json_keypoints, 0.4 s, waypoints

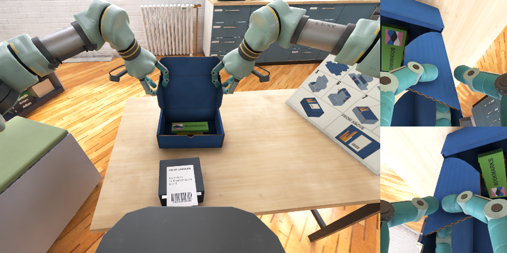R 630 -108 965, 32 32 -89, -63 78 5, 10, tips 0 -15 142, 11 0 140, -11 7 142. L 630 113 965, 32 -31 -90, 62 78 -5, 25, tips 0 22 146, 18 -6 145, -18 -11 146. Base. Head 0 44. Camera 108 0 1282, 71 0 -70, 0 -100 0
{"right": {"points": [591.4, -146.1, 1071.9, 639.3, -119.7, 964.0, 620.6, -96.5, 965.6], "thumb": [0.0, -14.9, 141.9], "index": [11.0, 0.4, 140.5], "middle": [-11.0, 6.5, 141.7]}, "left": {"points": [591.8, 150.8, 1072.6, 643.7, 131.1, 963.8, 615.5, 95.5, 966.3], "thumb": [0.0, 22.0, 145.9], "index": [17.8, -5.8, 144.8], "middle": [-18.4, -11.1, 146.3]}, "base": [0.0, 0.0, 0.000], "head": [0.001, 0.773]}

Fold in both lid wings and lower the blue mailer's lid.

{"right": {"points": [602.2, -151.5, 1071.1, 632.1, -111.5, 961.5, 617.3, -98.3, 964.1], "thumb": [0.0, -13.8, 141.4], "index": [5.4, 2.7, 139.2], "middle": [-5.5, 3.1, 138.8]}, "left": {"points": [601.1, 154.9, 1071.0, 631.1, 115.5, 961.2, 616.3, 102.1, 963.8], "thumb": [0.0, 9.4, 140.9], "index": [-0.3, -0.6, 137.4], "middle": [-1.6, -1.0, 137.3]}, "base": [0.0, 0.1, 0.000], "head": [-0.001, 0.772]}
